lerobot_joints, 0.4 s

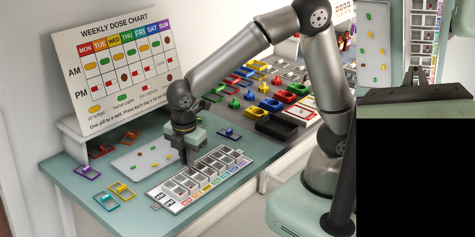R joints -46 15 10 111 -9 59 143, 304 339 922, 2 -12 -99, -99 -14 0, 12. Torso joints 419. Base. Camera -356 1006 1616, 62 -60 -51, -70 -72 -1
{"j1.pos": -45.7, "j2.pos": 15.4, "j3.pos": 10.4, "j4.pos": 111.1, "j5.pos": -8.9, "j6.pos": 59.0, "j7.pos": 142.5, "grip.pos": 11, "t1.pos": 419.4, "forward.pos": 0.0, "left.pos": 0.0, "turn_left.pos": 0.0}

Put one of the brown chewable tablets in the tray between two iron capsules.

{"j1.pos": -48.0, "j2.pos": 13.9, "j3.pos": 10.2, "j4.pos": 117.8, "j5.pos": -7.8, "j6.pos": 54.7, "j7.pos": 152.3, "grip.pos": 10, "t1.pos": 419.5, "forward.pos": 0.0, "left.pos": 0.0, "turn_left.pos": 0.0}
